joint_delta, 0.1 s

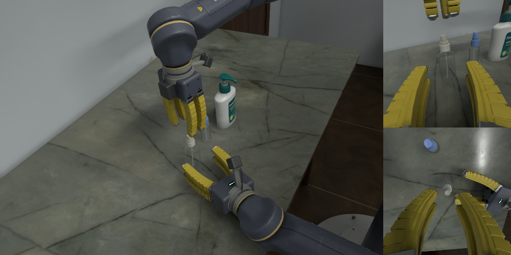R joints 74 -5 -81 59 -144 110 152, 647 125 913, 0 0 -100, -82 57 0, 41. L joints 12 33 -35 90 -44 19 -113, 615 155 812, 71 -70 -7, -70 -71 0, 71. Camera 458 677 1410, 23 -72 -66, -97 -21 -12

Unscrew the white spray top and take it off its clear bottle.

R500500500500500500500499 L522478487476494490504488
